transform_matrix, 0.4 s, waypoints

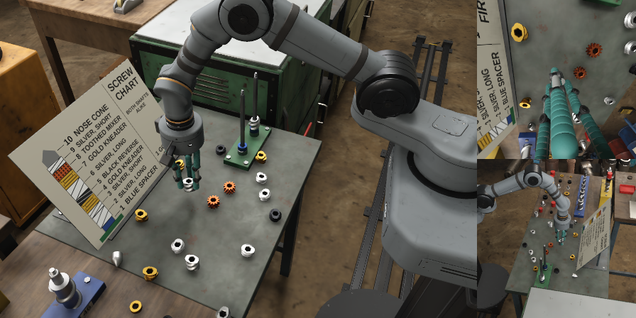R 615 -15 67, 0 0 -100, -72 -70 0, 31. Base. Camera 265 612 841, 23 -67 -70, -95 -32 -1
matrix: 0.699 -0.715 -0.001 0.615 -0.715 -0.699 -0.002 -0.015 0.001 0.002 -1.000 0.067; gripper: 0.031
base: 0.000 0.000 0.000

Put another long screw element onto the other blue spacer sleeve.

matrix: 0.723 -0.691 -0.010 0.580 -0.691 -0.723 0.002 -0.095 -0.008 0.006 -1.000 0.179; gripper: 0.028
